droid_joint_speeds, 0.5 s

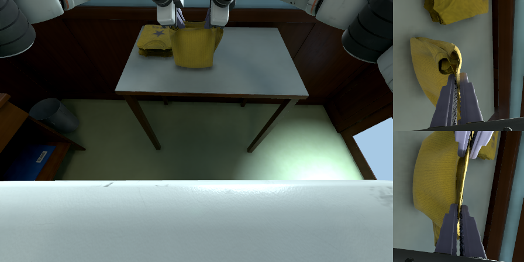R joints 97 8 -99 49 76 -51 -43, 774 -46 976, 68 16 -72, 73 -2 68, 5. L joints 100 10 -105 49 86 -46 -49, 777 57 976, 67 -20 -72, 73 -2 69, 6. Torso joints 304. Base. Head 0 60. Camera 137 0 1256, 50 0 -87, 0 -100 0

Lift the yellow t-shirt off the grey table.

[-0.03, 0.21, -0.21, 0.64, -0.59, 0.11, 0.75, 1.00, 0.02, 0.27, -0.23, 0.69, -0.68, 0.21, 0.82, 0.95, 0.000, 0.000, 0.000, 0.000, 0.00, 0.00]
